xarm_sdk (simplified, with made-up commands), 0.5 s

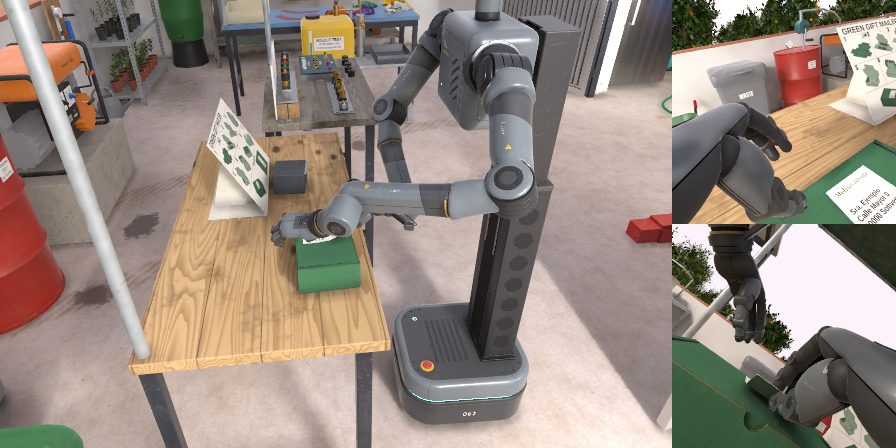R 449 158 904, 78 10 -62, 62 8 78, 0, tips 18 37 124, 24 52 124, 6 51 122, -14 59 121. L 560 247 942, 8 -52 -85, -96 18 -20, 47, tips 17 -15 124, 26 -78 125, 6 -79 125, -15 -78 121. Base. Camera 494 1281 1655, -3 -83 -55, -100 6 -3
right.set_servo_cartesian([448.7, 157.9, 904.1, 128.3, 0.0, 97.3])
right.set_gripper_position(0)
right.move_thumb(17.9, 37.4, 123.5)
right.move_index(24.0, 52.1, 123.5)
right.move_middle(5.6, 51.4, 122.5)
right.move_ring(-13.6, 59.0, 121.3)
left.set_servo_cartesian([560.5, 247.4, 941.9, -166.6, -29.4, -107.3])
left.set_gripper_position(416)
left.move_thumb(16.9, -14.9, 123.8)
left.move_index(26.4, -78.0, 125.0)
left.move_middle(5.6, -78.6, 124.9)
left.move_ring(-15.4, -78.4, 121.4)
base.move(0.0, 0.0, 0.0)

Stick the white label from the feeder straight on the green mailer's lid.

right.set_servo_cartesian([448.2, 158.1, 902.8, 128.7, -0.4, 98.1])
right.move_thumb(18.1, 39.8, 122.9)
right.move_index(24.2, 50.1, 122.7)
right.move_middle(5.6, 50.2, 122.0)
right.move_ring(-13.9, 59.0, 121.3)
left.set_servo_cartesian([562.2, 227.5, 935.4, -166.5, -29.3, -107.3])
left.set_gripper_position(414)
left.move_thumb(17.0, -14.4, 123.9)
left.move_index(26.4, -78.2, 124.5)
left.move_middle(5.6, -78.4, 124.0)
left.move_ring(-15.9, -78.5, 121.4)
